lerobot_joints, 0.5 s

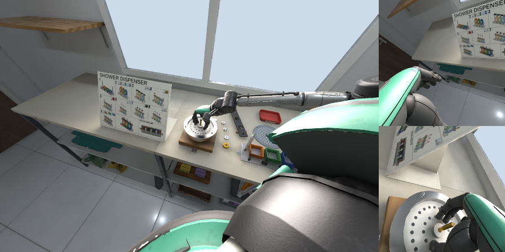R joints 75 89 -97 119 54 -35 37, 428 -334 95, 3 1 -100, 98 19 3, 38, tips 15 20 124, 24 73 125, 7 74 125, -10 40 66, -22 39 59. L joints 89 66 -52 132 79 -100 60, 380 196 391, 0 0 -100, -100 0 0, 96, tips 15 12 123, 21 -106 124, 4 -106 125, -13 -107 122, -28 -104 102. Torso joints 357. Base. Head -32 45. Camera 82 -43 556, 58 -37 -72, -53 -85 2
{"right_j1.pos": 75.1, "right_j2.pos": 88.9, "right_j3.pos": -97.2, "right_j4.pos": 119.4, "right_j5.pos": 54.4, "right_j6.pos": -35.0, "right_j7.pos": 36.7, "right_grip.pos": 40, "right_thumb_x.pos": 14.8, "right_thumb_y.pos": 20.2, "right_thumb_z.pos": 124.5, "right_index_x.pos": 24.2, "right_index_y.pos": 72.8, "right_index_z.pos": 125.2, "right_middle_x.pos": 6.6, "right_middle_y.pos": 73.7, "right_middle_z.pos": 124.9, "right_ring_x.pos": -9.8, "right_ring_y.pos": 39.8, "right_ring_z.pos": 65.8, "right_little_x.pos": -21.7, "right_little_y.pos": 39.4, "right_little_z.pos": 59.3, "left_j1.pos": 88.7, "left_j2.pos": 65.9, "left_j3.pos": -52.2, "left_j4.pos": 132.5, "left_j5.pos": 78.8, "left_j6.pos": -100.4, "left_j7.pos": 60.3, "left_grip.pos": 100, "left_thumb_x.pos": 15.1, "left_thumb_y.pos": 12.0, "left_thumb_z.pos": 123.1, "left_index_x.pos": 21.1, "left_index_y.pos": -105.7, "left_index_z.pos": 124.2, "left_middle_x.pos": 4.0, "left_middle_y.pos": -106.2, "left_middle_z.pos": 125.3, "left_ring_x.pos": -12.5, "left_ring_y.pos": -106.9, "left_ring_z.pos": 121.6, "left_little_x.pos": -28.1, "left_little_y.pos": -104.4, "left_little_z.pos": 102.2, "t1.pos": 357.3, "forward.pos": 0.0, "left.pos": 0.0, "turn_left.pos": 0.0, "pan.pos": -31.9, "tilt.pos": 45.0}

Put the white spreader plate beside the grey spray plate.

{"right_j1.pos": 75.0, "right_j2.pos": 88.8, "right_j3.pos": -97.2, "right_j4.pos": 119.3, "right_j5.pos": 54.3, "right_j6.pos": -34.9, "right_j7.pos": 36.7, "right_grip.pos": 22, "right_thumb_x.pos": 15.0, "right_thumb_y.pos": 29.5, "right_thumb_z.pos": 124.5, "right_index_x.pos": 23.3, "right_index_y.pos": 64.2, "right_index_z.pos": 125.2, "right_middle_x.pos": 6.6, "right_middle_y.pos": 65.6, "right_middle_z.pos": 124.9, "right_ring_x.pos": -9.8, "right_ring_y.pos": 39.8, "right_ring_z.pos": 65.8, "right_little_x.pos": -21.5, "right_little_y.pos": 39.4, "right_little_z.pos": 59.4, "left_j1.pos": 88.7, "left_j2.pos": 65.9, "left_j3.pos": -52.2, "left_j4.pos": 132.5, "left_j5.pos": 78.8, "left_j6.pos": -100.4, "left_j7.pos": 60.3, "left_grip.pos": 100, "left_thumb_x.pos": 15.1, "left_thumb_y.pos": 12.0, "left_thumb_z.pos": 123.1, "left_index_x.pos": 21.1, "left_index_y.pos": -105.7, "left_index_z.pos": 124.2, "left_middle_x.pos": 4.0, "left_middle_y.pos": -106.2, "left_middle_z.pos": 125.3, "left_ring_x.pos": -12.5, "left_ring_y.pos": -106.9, "left_ring_z.pos": 121.6, "left_little_x.pos": -28.1, "left_little_y.pos": -104.4, "left_little_z.pos": 102.2, "t1.pos": 357.3, "forward.pos": 0.0, "left.pos": 0.0, "turn_left.pos": 0.0, "pan.pos": -31.9, "tilt.pos": 44.9}
